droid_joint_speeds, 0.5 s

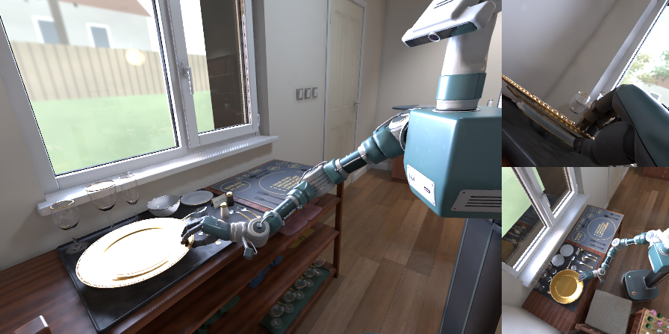R joints 51 20 -78 72 -60 -44 117, 732 37 807, 84 19 -50, 48 12 87, 4, tips 15 42 125, 21 60 126, 4 61 125, -13 60 121, -28 55 109. Torso joints 604. Base. Camera 391 605 1245, 20 -93 -31, -98 -19 -7

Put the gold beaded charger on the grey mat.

[0.04, -0.01, 0.00, -0.03, -0.47, -0.16, 0.23, 1.00, 0.008, 0.056, -0.033, -0.003, -0.034, -0.015, 0.001, -0.020, -0.008, 0.002, -0.006, -0.001, 0.000, 0.000, 0.000, 0.000, 0.000, 0.000, 0.000]
